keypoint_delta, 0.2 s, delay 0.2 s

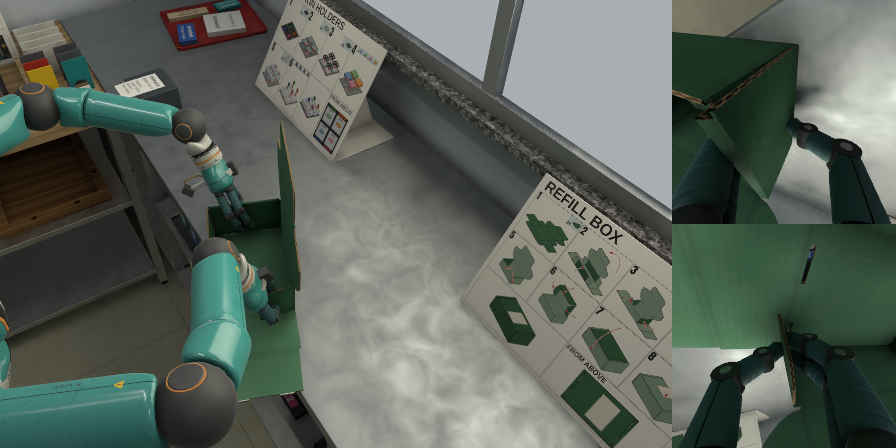R -123 905 663, 28 91 30, -40 -17 90, 0, tips 0 -7 144, 12 8 146, -12 9 147. L -202 916 899, 42 86 -31, -10 38 92, 6, tips 0 10 143, 12 -12 145, -12 -13 147. Base. Camera 948, 0 72 70, 100 0 0

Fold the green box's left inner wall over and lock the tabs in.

R500502500502500495498499504t500505498i500496499m500490495 L499513500501498493500502503t500488495i500508497m500511496 B500500500
